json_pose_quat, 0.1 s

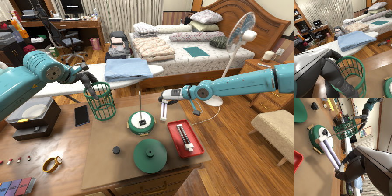R 565 -254 96, 49 2 -87, 41 88 25, 16, tips 15 25 124, 15 67 125, 6 45 63. L 634 67 207, 1 -39 -92, -100 -4 0, 96, tips 15 17 121, 21 -108 123, 4 -106 126. Base. Head -17 42. Camera 153 -25 536, 71 -22 -67, -30 -95 0
{"right": {"position": [0.565, -0.254, 0.096], "rotation": [0.241, 0.237, 0.938, 0.071], "gripper": 0.016, "thumb": [0.015, 0.025, 0.124], "index": [0.015, 0.067, 0.125], "middle": [0.006, 0.045, 0.063]}, "left": {"position": [0.634, 0.067, 0.207], "rotation": [0.139, 0.705, -0.680, 0.144], "gripper": 0.096, "thumb": [0.015, 0.017, 0.121], "index": [0.021, -0.108, 0.123], "middle": [0.004, -0.106, 0.126]}, "base": [0.000, 0.000, 0.000], "head": [-0.304, 0.729]}

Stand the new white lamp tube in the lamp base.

{"right": {"position": [0.558, -0.259, 0.098], "rotation": [0.240, 0.274, 0.927, 0.086], "gripper": 0.001, "thumb": [0.020, 0.062, 0.109], "index": [0.022, 0.031, 0.108], "middle": [0.006, 0.044, 0.063]}, "left": {"gripper": 0.094, "thumb": [0.014, 0.003, 0.124], "index": [0.019, -0.093, 0.126], "middle": [0.005, -0.098, 0.127]}, "head": [-0.303, 0.729]}
